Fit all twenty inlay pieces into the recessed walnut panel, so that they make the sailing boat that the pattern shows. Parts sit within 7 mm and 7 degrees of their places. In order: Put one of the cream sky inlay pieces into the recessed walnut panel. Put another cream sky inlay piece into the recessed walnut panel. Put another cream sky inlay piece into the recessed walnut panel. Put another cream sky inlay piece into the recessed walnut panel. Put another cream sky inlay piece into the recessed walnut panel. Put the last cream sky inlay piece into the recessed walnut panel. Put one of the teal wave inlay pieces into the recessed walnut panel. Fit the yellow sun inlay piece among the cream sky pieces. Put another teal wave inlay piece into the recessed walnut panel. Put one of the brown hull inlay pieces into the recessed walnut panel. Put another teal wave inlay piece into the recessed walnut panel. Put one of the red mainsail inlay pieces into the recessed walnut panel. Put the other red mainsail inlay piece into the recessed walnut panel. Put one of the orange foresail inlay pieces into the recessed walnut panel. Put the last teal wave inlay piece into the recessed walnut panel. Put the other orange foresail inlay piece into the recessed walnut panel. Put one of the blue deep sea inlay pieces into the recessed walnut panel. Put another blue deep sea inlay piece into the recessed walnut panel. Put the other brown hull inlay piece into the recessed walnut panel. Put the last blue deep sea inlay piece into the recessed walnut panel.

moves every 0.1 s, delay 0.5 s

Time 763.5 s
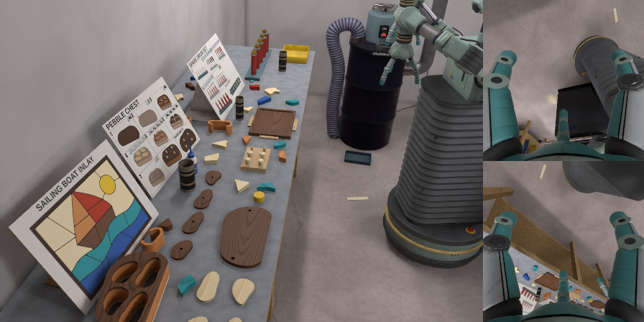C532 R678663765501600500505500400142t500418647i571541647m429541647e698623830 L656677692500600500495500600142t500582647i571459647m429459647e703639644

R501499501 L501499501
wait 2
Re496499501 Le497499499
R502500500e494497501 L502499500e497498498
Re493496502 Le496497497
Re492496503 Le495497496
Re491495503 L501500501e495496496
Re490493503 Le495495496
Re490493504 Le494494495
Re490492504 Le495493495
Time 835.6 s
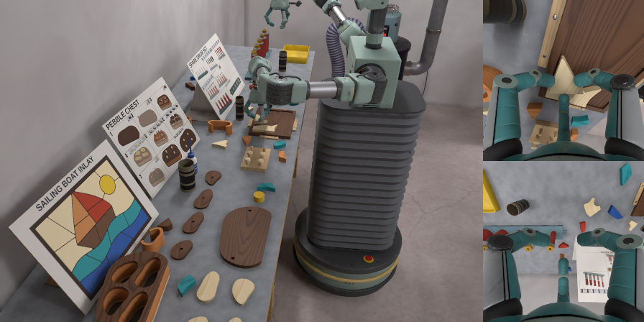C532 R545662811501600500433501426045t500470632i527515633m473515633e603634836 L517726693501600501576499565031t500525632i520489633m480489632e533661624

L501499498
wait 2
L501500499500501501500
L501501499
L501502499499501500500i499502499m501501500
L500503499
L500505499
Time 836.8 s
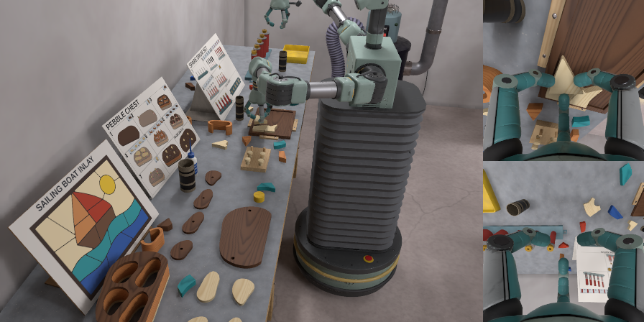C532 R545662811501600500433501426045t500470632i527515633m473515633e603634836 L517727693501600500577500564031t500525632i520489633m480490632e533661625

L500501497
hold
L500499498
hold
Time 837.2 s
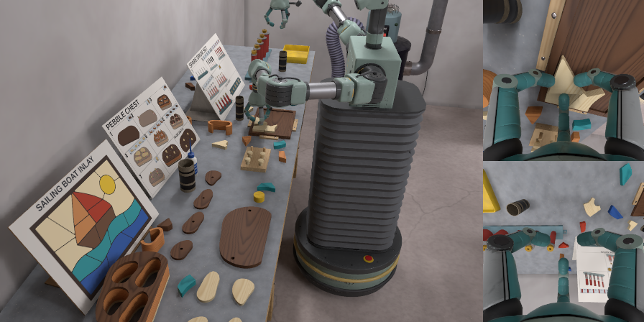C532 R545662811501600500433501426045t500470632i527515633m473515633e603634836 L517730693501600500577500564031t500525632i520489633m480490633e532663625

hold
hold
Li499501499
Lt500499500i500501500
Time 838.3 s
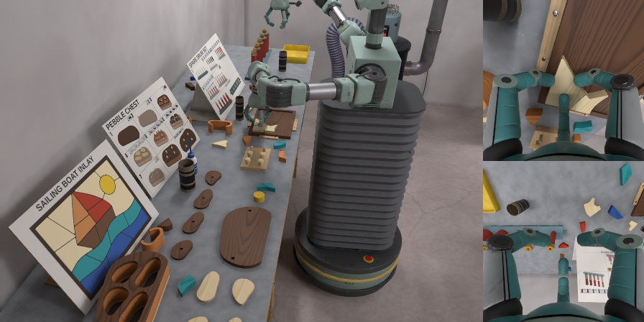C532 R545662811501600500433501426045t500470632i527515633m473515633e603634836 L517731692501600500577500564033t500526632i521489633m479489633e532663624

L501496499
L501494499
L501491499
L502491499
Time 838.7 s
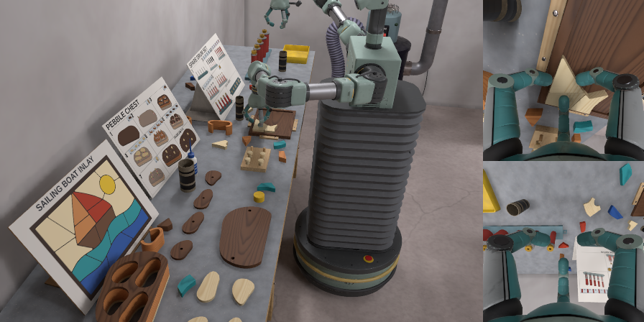C532 R545662811501600500433501426045t500470632i527515633m473515633e603634836 L517731692501600500577500564040t500528632i524486633m476487633e532663624

L501493499
L501496499
hold
hold
R499501493500496500500t500497502i503502503m497502503 L502493495
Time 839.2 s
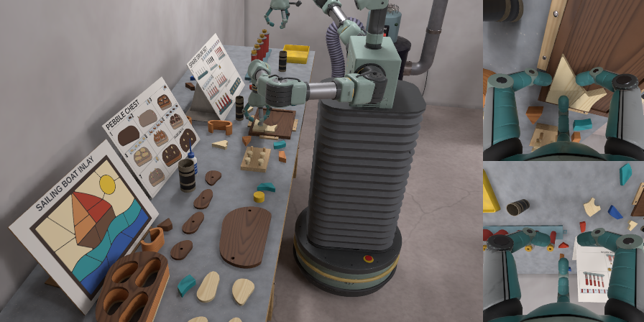C532 R545662811501600500433501426045t500470632i527515633m473515633e603634836 L517729692501600500577500564040t500528632i524486633m476486633e533662624

R495505486500491500500t500495504e491499495 L504486489501498500500
R489512474500482500500t500496503e483501493 L508476476501495500500
R483518463500475500500 L511470463500492500500
R479522454500468500500 L515464451500489500500
R476525449500465500500 L517463445500487500500
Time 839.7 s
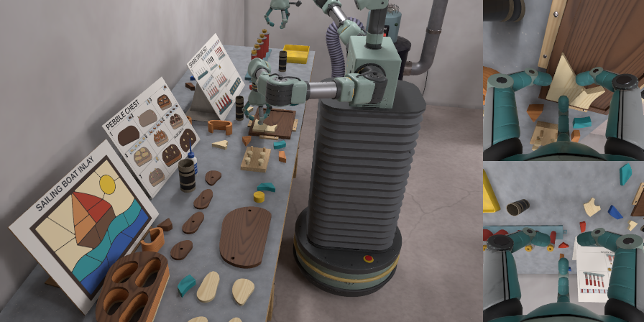C532 R545663811501600500434501425046t500469633i527515633m473516633e603634835 L517728692501600500577500564040t500528632i524486633m476486633e533661624

R475527448499463500500 L518463442500487500500
R475527448499462500500 L518463441500487500500
R476528448499462500500 L518462442500487500500
R475527448499463501500 L519462442500486500500
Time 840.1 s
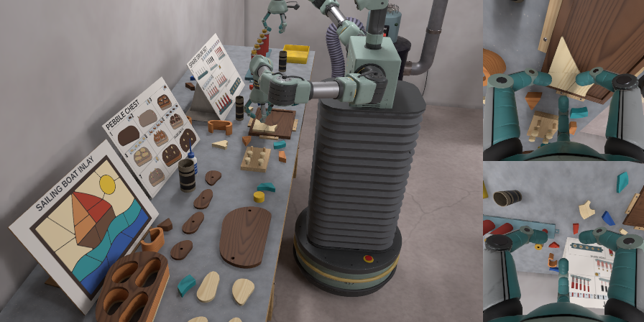C532 R539669800501600501457501410052t500466636i529517635m470517636e595635832 L520718681500600500571500570040t500528632i524486633m476486633e537656613

R475527448499463501500 L518462442499486500500
R475527448499463501500 L518462442499487500500
R475528448500462500500 L518463444499487499500
R475528449500462500500 L517465447500488499500
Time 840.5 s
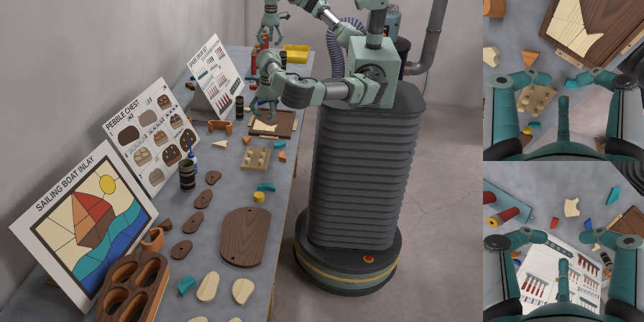C532 R529679781501600501503501400052t500465636i529517635m470517636e581638825 L526705660500600501559500581040t500528632i524486633m476486633e550649593

R475527449500463501500 L515469454500489499500
R475527450499463501500 L512475462499491500500
R476528450499463501500 L509482474499494500500
R477531453499464500500 L506488484499496500500
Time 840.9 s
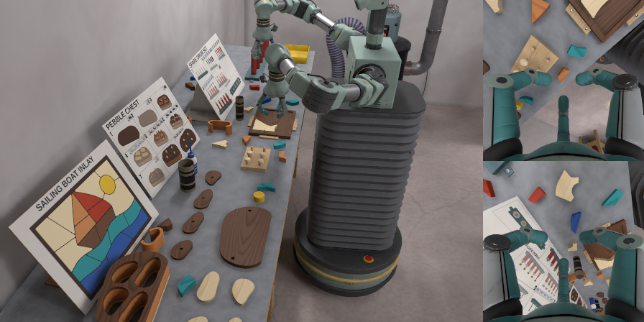C532 R521688765501600500543500410052t500465636i529517635m470517636e567642813 L531693642499600501546500589040t500528632i524486633m476486633e567645579

R483541464500473501500 L503493493
R489551478500483501500
R496553491499492501500
R499546498
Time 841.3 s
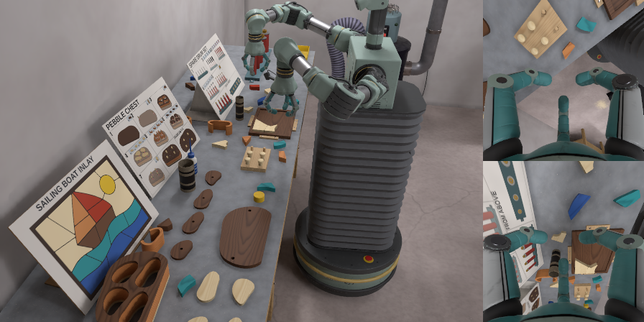C532 R511698746501600500579500439052t500465636i529517635m470517636e555646798 L536683625499600501534499594040t500528632i524486633m476486633e579645571

R501533501
R502521501 L502498501
hold
hold
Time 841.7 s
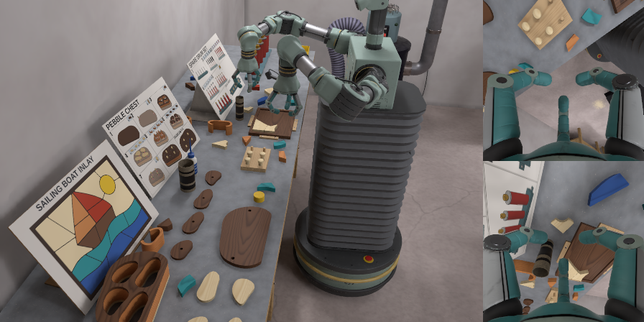C532 R505717733501600500595499467052t500465636i529517635m470517636e549655789 L537681622500600501532499595040t500528632i524486633m476486633e580645571

R501500501
hold
hold
hold
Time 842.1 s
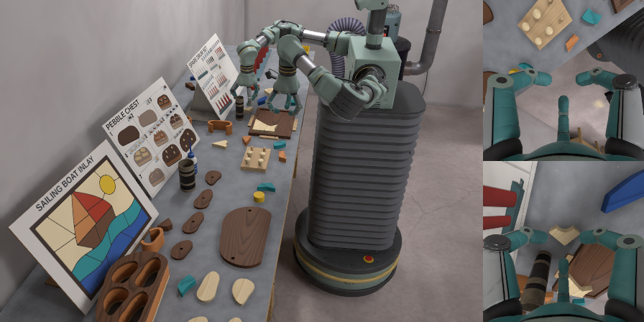C532 R505726733500600500595500468052t500465636i529517635m470517636e548662789 L537681622500600500532500595040t500528632i524486633m476486633e580644571

hold
R502498501 L501498502
hold
hold
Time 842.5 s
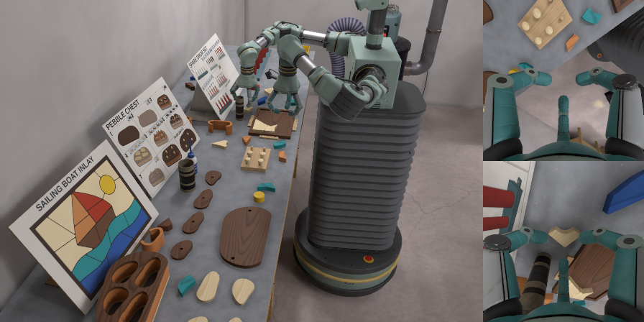C532 R505727733500600500595500468052t500465636i529517635m470517636e548662789 L537681622500600500532500595040t500528632i524486633m476486633e580644571

L502499502
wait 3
R501501501
R501505501 L501498501
R501509500
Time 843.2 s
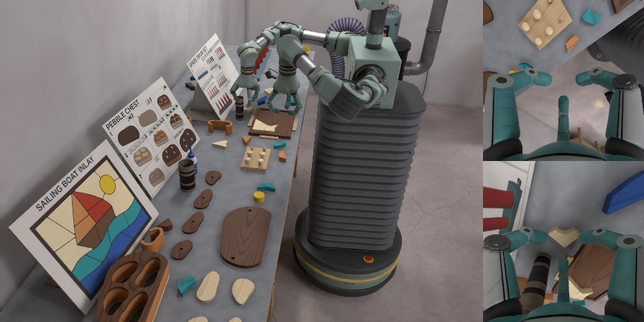C532 R505727733500600500595500468052t500465636i529517635m470517636e548662789 L537681623499600500532500595040t500528632i524486633m476486633e580644571

R501511500
R501512500
R502512501
R502510501
R502506501
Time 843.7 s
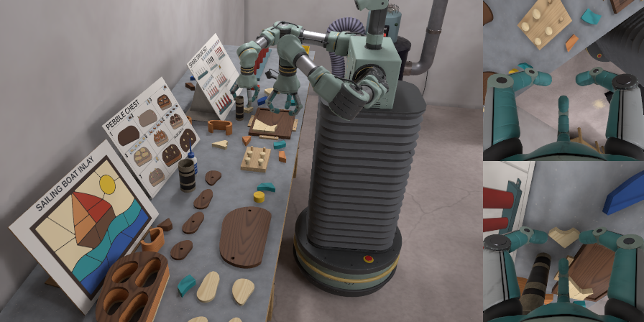C532 R505728733500600500595500468052t500465636i529517635m470517636e548663789 L537681623500600501532500595040t500528632i524486633m476486633e580644571

R501503501
hold
hold
hold
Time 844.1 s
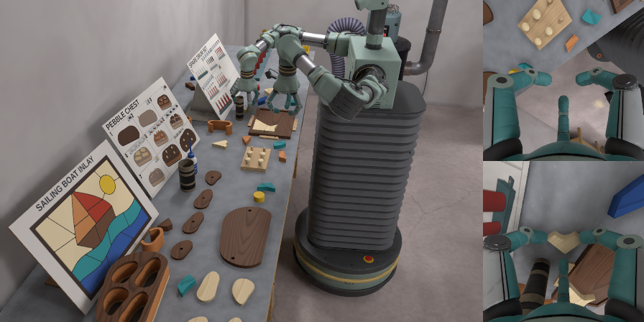C532 R505733733500600500595500468052t500465636i529517635m470517636e548666789 L537681623500600501532500595040t500528632i524486633m476486633e580644571

Rt500504498i497498497m503498497
Rt500506497i496498497m504498497
Ri496498498m504498498
Rt500502499i497498499m503498499
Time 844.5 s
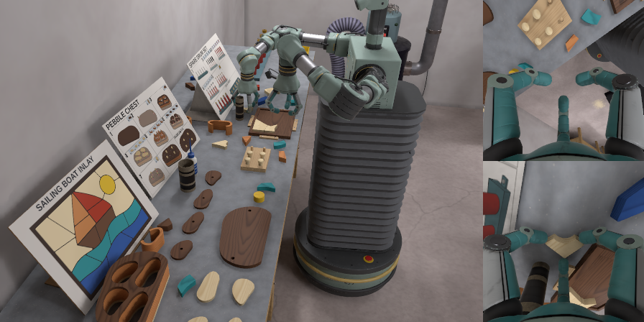C532 R505734733500600500595500468052t500465636i529517635m470517636e548667789 L537681623499600500532500595040t500528632i524486633m476486633e580644571

Ri495497500m505497500
Rt500498501i497499498m503498498
R501497501i497499498
R501491501501501500500
R501481501
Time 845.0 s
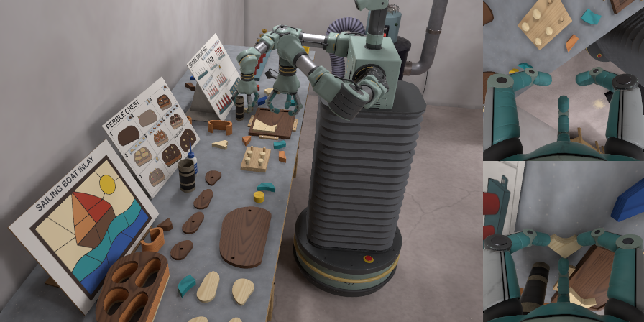C532 R505734733500600500595500468044t500471633i526515633m474515633e548667789 L537681623499600501532500595040t500528632i524486633m476486633e580644571

R501463501
R502447501500499500500
R503435500500495500500
R504435500500488500500
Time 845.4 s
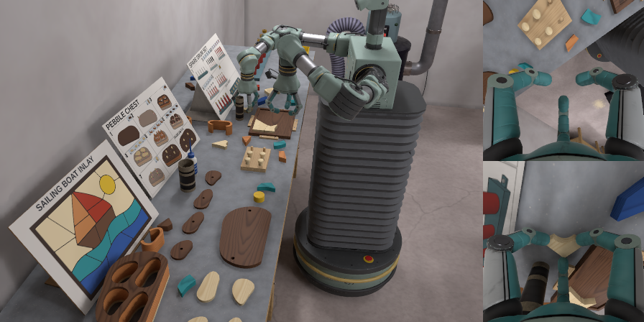C532 R505734733500600500595500468043t500469634i525514632m474514632e548666789 L537681623499600501532500595040t500528632i524486633m476486633e580644571

R506453498500474500500
R509476498500460500500
R511493498500450500500
R511499498500447500500
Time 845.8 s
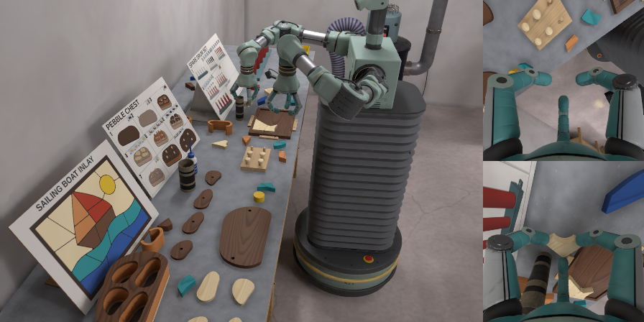C532 R505720733500600500595500468043t500468634i525513632m474514632e549655789 L537681623500600500532500595040t500528632i524486633m476486633e580644571

R511499498500447500500
R512499497500447500500
R512499497500447500500
R512499497500447500500
